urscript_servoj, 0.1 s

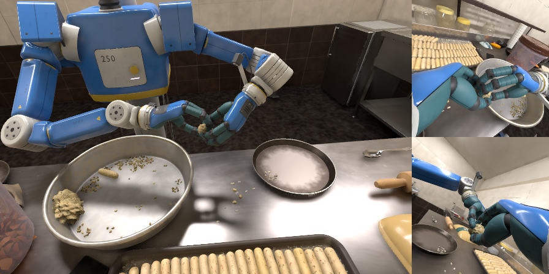R joints 48 19 -60 107 9 -20 51, 462 251 180, 20 77 -60, 35 52 78, 22, tips 15 27 125, 21 64 125, 4 65 125. L joints 8 67 1 110 111 -69 31, 467 255 179, -34 -76 -56, -94 23 26, 28, tips 15 -25 125, 21 -67 125, 4 -68 126. Torso joints 625. Base. Camera 940 203 507, -80 9 -60, 14 99 -5
servoj([0.8296, 0.3324, -1.0507, 1.8630, 0.1623, -0.3565, 0.8886]) # right
rq_move(195) # right
set_thumb([0.015, 0.027, 0.125]) # right
set_index([0.021, 0.064, 0.125]) # right
set_middle([0.004, 0.065, 0.125]) # right
servoj([0.1348, 1.1724, 0.0245, 1.9203, 1.9292, -1.2061, 0.5384]) # left
rq_move(181) # left
set_thumb([0.015, -0.025, 0.125]) # left
set_index([0.021, -0.067, 0.125]) # left
set_middle([0.004, -0.068, 0.126]) # left
set_torso([0.625])
set_base([0.000, 0.000, 0.0000])

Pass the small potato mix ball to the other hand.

rq_move(204) # right
set_thumb([0.015, 0.029, 0.124]) # right
set_index([0.021, 0.063, 0.125]) # right
servoj([0.1321, 1.1748, 0.0282, 1.9289, 1.9295, -1.2041, 0.5453]) # left
rq_move(188) # left
set_thumb([0.015, -0.027, 0.124]) # left
set_index([0.021, -0.066, 0.125]) # left
set_middle([0.004, -0.067, 0.126]) # left
